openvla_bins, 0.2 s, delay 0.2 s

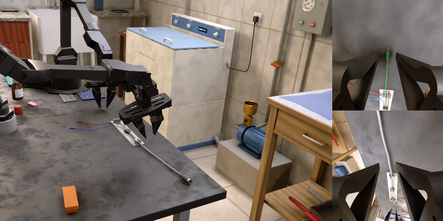R -51 65 1050, 6 78 62, -87 35 -35, 28. L -247 -21 1407, -7 96 29, 87 -8 49, 28. Camera 1346, 7 -92 -37

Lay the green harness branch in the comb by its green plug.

129 127 119 127 128 128 104 125 99 124 127 128 126 108
